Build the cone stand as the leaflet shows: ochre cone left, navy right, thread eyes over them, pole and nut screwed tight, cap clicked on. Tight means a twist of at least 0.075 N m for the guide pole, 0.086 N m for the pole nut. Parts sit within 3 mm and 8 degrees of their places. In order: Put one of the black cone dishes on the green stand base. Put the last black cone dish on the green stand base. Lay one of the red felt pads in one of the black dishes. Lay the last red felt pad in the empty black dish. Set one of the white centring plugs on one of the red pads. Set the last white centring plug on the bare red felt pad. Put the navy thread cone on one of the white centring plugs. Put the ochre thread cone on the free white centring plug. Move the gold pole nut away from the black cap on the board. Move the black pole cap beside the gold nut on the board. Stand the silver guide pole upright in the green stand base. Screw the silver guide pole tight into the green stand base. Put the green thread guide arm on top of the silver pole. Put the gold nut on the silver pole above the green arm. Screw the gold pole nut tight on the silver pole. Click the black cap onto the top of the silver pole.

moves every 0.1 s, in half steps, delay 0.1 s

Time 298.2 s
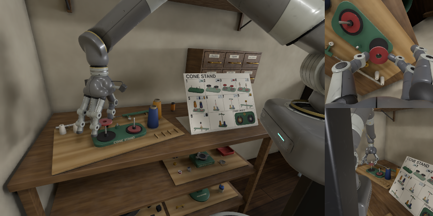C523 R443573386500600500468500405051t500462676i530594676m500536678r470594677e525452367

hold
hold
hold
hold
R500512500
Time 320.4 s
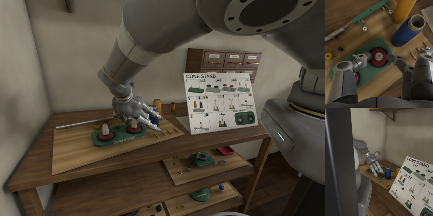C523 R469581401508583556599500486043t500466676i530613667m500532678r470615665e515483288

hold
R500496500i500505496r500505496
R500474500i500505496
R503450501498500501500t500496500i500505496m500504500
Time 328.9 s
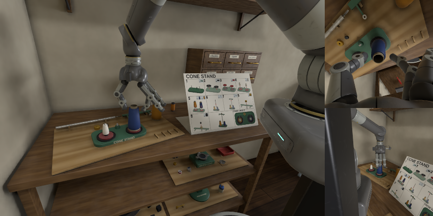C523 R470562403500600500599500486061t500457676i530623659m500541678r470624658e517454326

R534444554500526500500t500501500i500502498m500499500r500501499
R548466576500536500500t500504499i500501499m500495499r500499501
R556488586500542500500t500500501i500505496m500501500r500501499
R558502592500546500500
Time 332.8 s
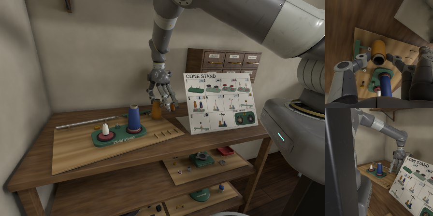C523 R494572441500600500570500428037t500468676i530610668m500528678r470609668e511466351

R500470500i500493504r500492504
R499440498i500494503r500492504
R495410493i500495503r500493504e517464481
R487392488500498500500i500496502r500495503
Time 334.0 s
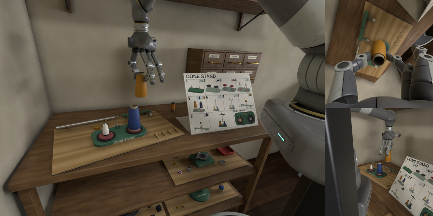C523 R473534419500600501578500437037t500468676i530597676m500528678r470595676e519450332

R422484415500486500500
R422488417500486500500
R428502421498488501500
R436518433498490501500
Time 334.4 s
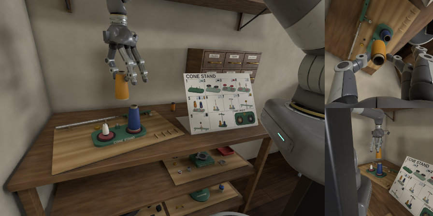C523 R456531400500600501584500446037t500468676i530596676m500528678r470595676e518452324

R453532451498492501500
R472542469500494500500
R485546482
R490548489499498503500
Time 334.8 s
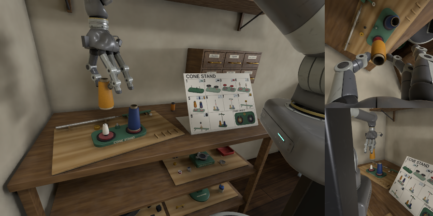C523 R445538389501600500587499451037t500468676i530596676m500528678r470595676e515458320

R494546494
R497542497
R499532498
R499522498
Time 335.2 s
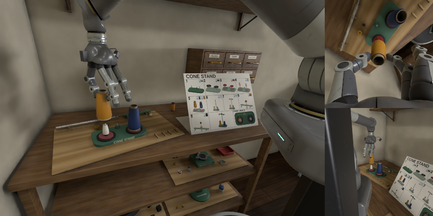C523 R443548387500600499588500452037t500468676i530596676m500528678r470595676e513462319

R500514500
R500508500
hold
hold
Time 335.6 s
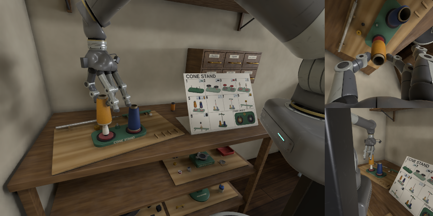C523 R443552387500600500588500452037t500468676i530596676m500528678r470595676e512464319

hold
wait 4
R503514501
R503532501
R502546499
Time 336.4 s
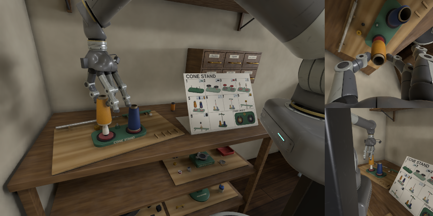C523 R443553387500600500588500452037t500468676i530596676m500528678r470595676e512464318

R500550500
R502546499
R502538499t500510497m500484495
R500522500t500504499m500495499
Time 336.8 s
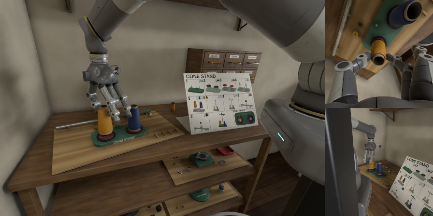C523 R443564387500600499588500452037t500468676i530596676m500528678r470595676e510469318

Rt500499500m500501500
Rt500498500m500502500
Rt500497500m500503500
Rt500496500m500504500
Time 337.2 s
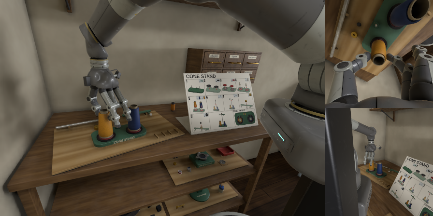C523 R443566387500600500588500452041t500466676i530596676m500530678r470595676e509470318

Rt500489500i500514492m500511500r500514492
Rt500491500i500517490r500519489
Rt500494500i500516490m500507500r500520488
Ri500515489r500517488
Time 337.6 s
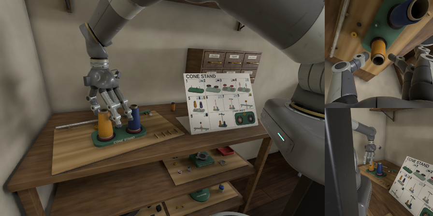C523 R443566387500600500588500452057t500459676i530606671m500539678r470605671e509470318

Ri500513490r500512491
Ri500510492r500508493
hold
R500496500i500502498r500502498
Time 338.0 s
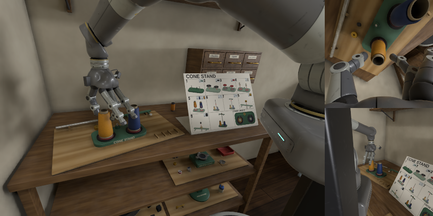C523 R443566387500600500588500452061t500457676i530622659m500541678r470622659e509470318

R500470500
R501440502500496500500t500504500i500501499m500496500
R498416505500474500500t500512500m500488500
R494412508500450500500t500503500i500499501m500495499r500499501
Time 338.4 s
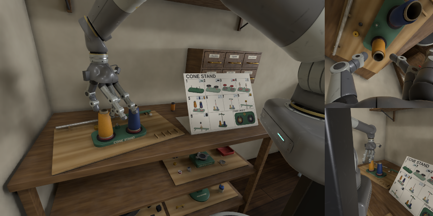C523 R443560387500600500588500453060t500457676i530624657m500541678r470624657e511467318

R489444512500428500500t500502500i500501500m500498500r500501500
R488482513499412498500t500505500m500495500e506482536
R486502514499406498500t500505500m500496500
R486508514500406500500m500495500
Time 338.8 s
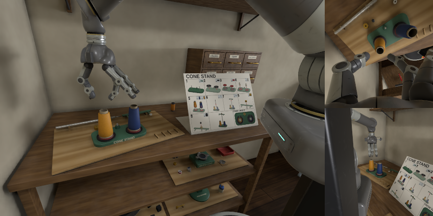C523 R442547389500600500600500504048t500463676i530625656m500534678r470625656e514458325

R490508514501406502500m500496499r500499501
R488510515500406500500t500507498i500498502m500488497r500496504
R488508513500406500500t500502499i500500499m500497499r500499501
R488510515498406501500t500507498i500498502m500492498r500497502
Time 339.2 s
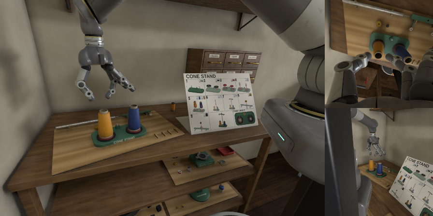C523 R439549392501600500572499569036t500468676i530624658m500527677r470625657e515456334

R488508515498406501500t500499501i500502498m500506502r500502498
R488508515500406500500i500505496
R488508513501406502500i500504496
R488508513500408500500r500505496
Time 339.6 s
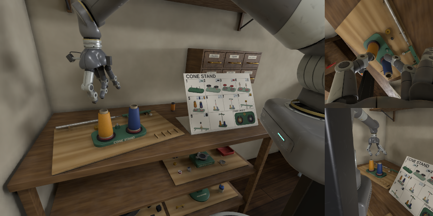C523 R436551395501600500507500600032t500471675i530622659m500526677r470621660e515456343

R488508515500408500500
R488510515498406501500t500499500r500502498
R488510513498406501500
R488510515500406500500
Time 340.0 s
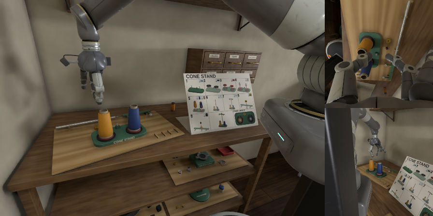C523 R433553398500600500439500579036t500469676i530625657m500529678r470625657e516457351

R488510515500406500500e496516525
R488508515500408500500
R488508513500408500500
R488510515500406500500
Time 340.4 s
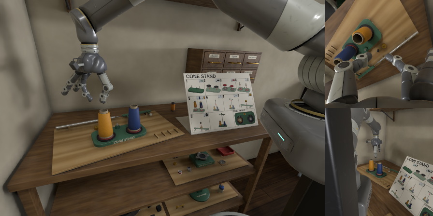C523 R430555401500600500402500519037t500469676i530625657m500529678r470625657e515461357

R486510515500406500500
R486510514498406501500
R488518513498410501500
R490526514501416502500
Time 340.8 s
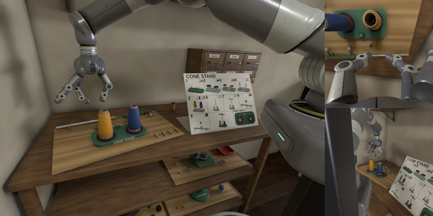C523 R427558404500600500414500448037t500469676i530625657m500529678r470625657e514466364

R491542512501432502500
R494552506500452500500
R495558504500470500500
R497554503501482502500
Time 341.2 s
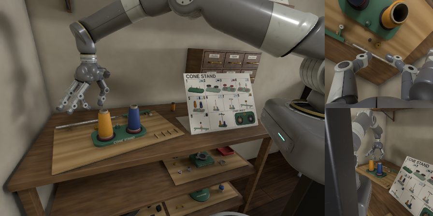C523 R426566407500600500452500412037t500469676i530625657m500529678r470625657e513472369

R498550501501490502500
R500546500500494500500
R500538500
R500526500
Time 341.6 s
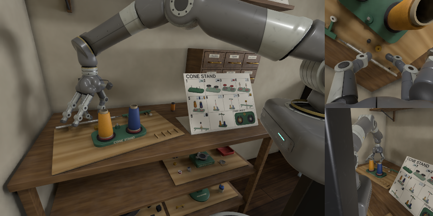C523 R425578407500600500461500408037t500469676i530625657m500529678r470625657e511478371

R500516500
R500510500
hold
hold
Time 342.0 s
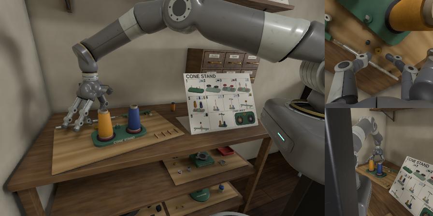C523 R425582407500600500461500408037t500469676i530625657m500529678r470625657e511480371

R500500500
hold
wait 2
R500518500
R500534500t500504500m500496500
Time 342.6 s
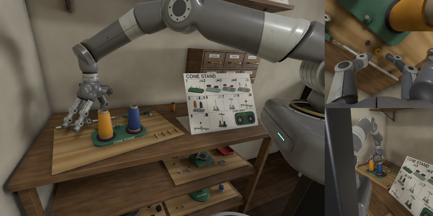C523 R425582407500600500461500408037t500469676i530625657m500529678r470625657e511480371

R500540500t500505500m500495500
R500530500m500495500
R503518501t500505500m500495500
Rt500505500m500495500
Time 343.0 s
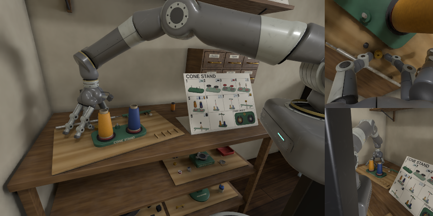C523 R425590407500600500461500408029t500473676i530625657m500525678r470625657e510485372

R500500500m500495500
Rt500505500m500495500
Rt500501500i500499501m500497499
Rt500504498i500495505m500493497r500495504
Rt500505498i500493506m500491496r500493506
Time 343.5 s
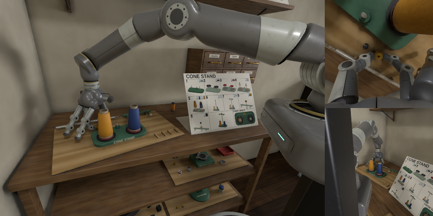C523 R425591407500600500461500408022t500476676i530625657m500521679r470625657e510485372

Rt500507498i500493506m500490497r500493506
Ri500492506r500492506
Ri500492506r500492506
Ri500492506r500492506
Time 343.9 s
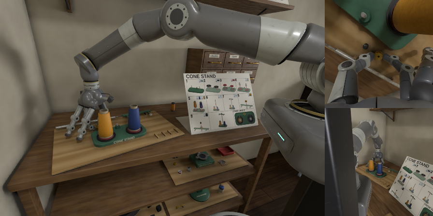C523 R425591407500600500461500408020t500477676i530617663m500520678r470617663e510485372

Ri500492505r500492505
Ri500492505r500492505
Ri500492505r500492505
R499496498i500492505r500492505
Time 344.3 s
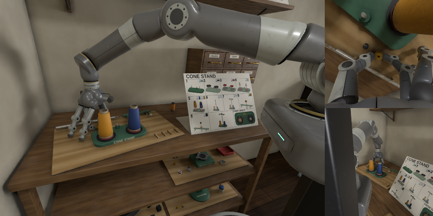C523 R425591407500600500461500408020t500477676i530607670m500520678r470607670e510485372

R499476490
R500456475
R497458442500498500500
R494474409500496500500
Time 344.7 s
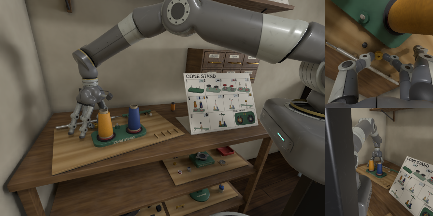C523 R425586405500600500461500408020t500477676i530600675m500520678r470600675e510480370

R491492391500496500500
R491500391500496500500
R493506403
R495510419499498498500
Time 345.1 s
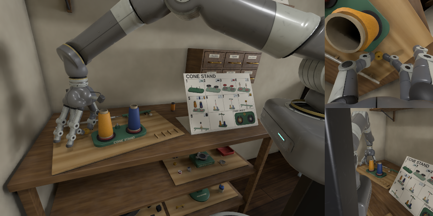C523 R423583383499600500464500407020t500477676i530599675m500520678r470599675e510472360

R496512440499498498500
R496512459500498500500
R498512475
R500512487
